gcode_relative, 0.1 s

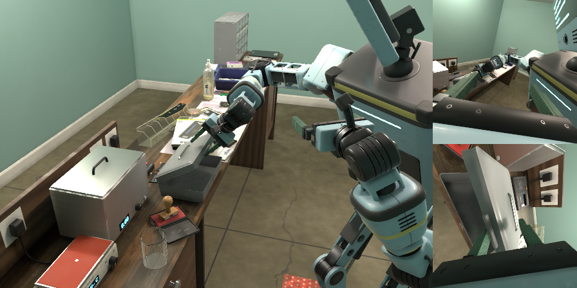R 448 -464 155, 50 -46 -73, 52 -52 68, 59. L 399 50 456, -32 -94 -9, -95 32 5, 110. Camera 995 633 816, -43 -77 -47, -87 48 0

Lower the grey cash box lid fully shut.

T1 G91 G1 X-6.2 Y5.8 Z-15.3 A-0.3 B-1.0 C0.0 S58.3
